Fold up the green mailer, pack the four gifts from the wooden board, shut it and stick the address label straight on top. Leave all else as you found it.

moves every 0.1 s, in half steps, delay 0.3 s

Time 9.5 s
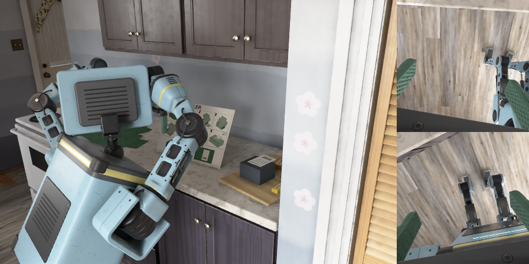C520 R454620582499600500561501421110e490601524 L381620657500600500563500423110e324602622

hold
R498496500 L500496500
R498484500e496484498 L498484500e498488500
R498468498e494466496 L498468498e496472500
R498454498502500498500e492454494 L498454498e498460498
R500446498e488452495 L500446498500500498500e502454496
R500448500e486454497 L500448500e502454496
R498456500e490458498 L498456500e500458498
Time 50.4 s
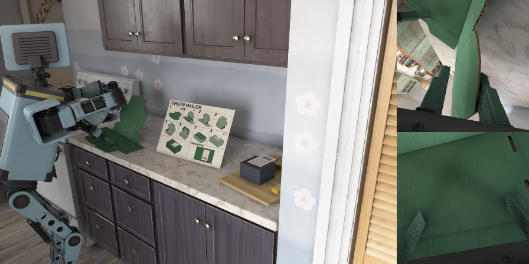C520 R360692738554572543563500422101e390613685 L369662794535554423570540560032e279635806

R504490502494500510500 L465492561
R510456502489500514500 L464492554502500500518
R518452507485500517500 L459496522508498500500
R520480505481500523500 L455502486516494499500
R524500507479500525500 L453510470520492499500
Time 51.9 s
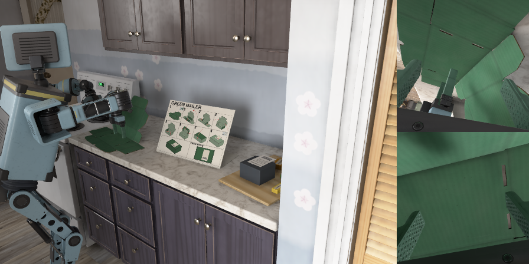C520 R376687743503600499562497422101e399613673 L336666781540582459567505575104e237627811

R500540500 L496554416518512507500
R500534498 L501568436508506506500e554524500
R502534498 L506576458e540530498
L507572480
L506560494
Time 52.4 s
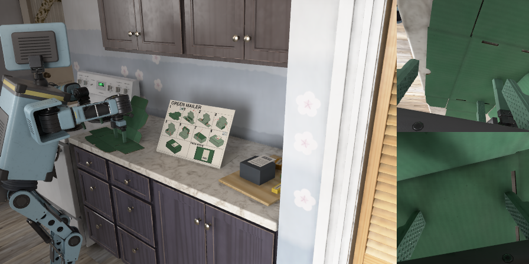C520 R376693744501600500562499422099e399618674 L333677755529592475576494564104e251628812

L504538502
L502516504
hold
hold
hold
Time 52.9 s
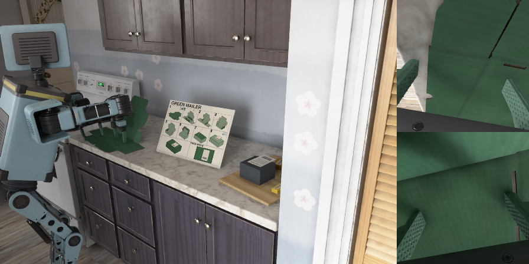C520 R376693744501600500562499422099e399618674 L333692751528593475576495564104e256636811

hold
L504502504
L504506504500496500500
L502508504
L502508504
L506508506
L510510510
L513510513
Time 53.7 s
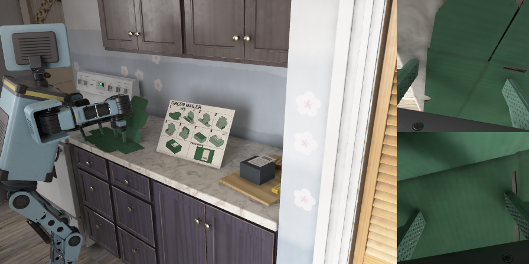C520 R376693744501600500562499422099e399618674 L333693751528593475575494566104e256637811

L517508517
L521506519
L521506519
hold
hold
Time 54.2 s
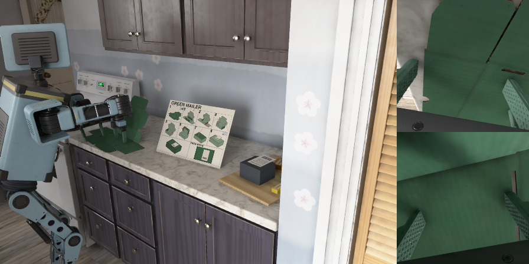C520 R376693744501600500562499422099e399619674 L334693752527593474576497565106e257637811

L508494508502498498500
L512486511502498496500
L515478513504498494500
L517474515
L519472517
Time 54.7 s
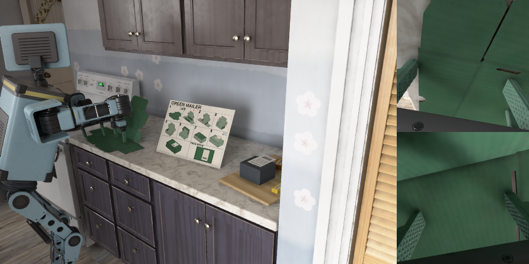C520 R376693744501600500562499422099e399619674 L335693752526593473576498565106e257637811

L521474517
L517480513
L510488508
L490502496
L475520481
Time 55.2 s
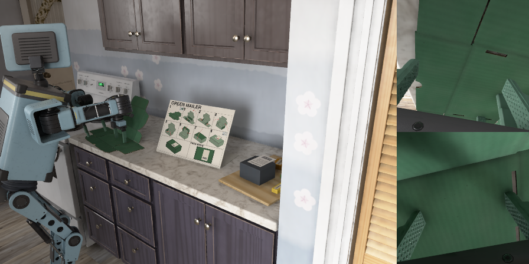C520 R376693744501600500562499421099e399618674 L338686755528593475575495566104e258634811

L477538481
L488548489
L498536500
L504518504
L510506508
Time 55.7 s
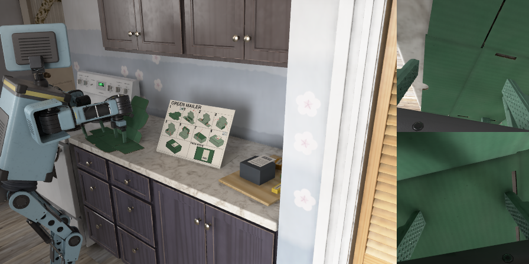C520 R376693744501600500562499421099e399618674 L335689752528593476575494566104e257636811

L513504513
L517490517e506488502
L519476517e506480504
L519464517
L517466515
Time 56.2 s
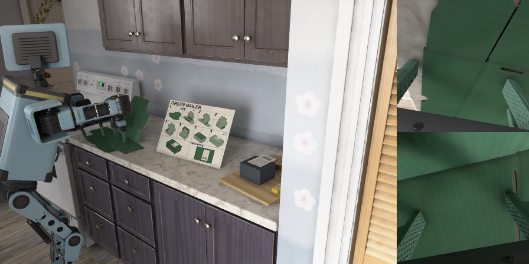C520 R376693744501600500562499421099e399618674 L335693752528593475575495566105e256638810

L517470515
L515474515500500500492
L515474515500500498500
L515478515500500498473
L517484515502498498500
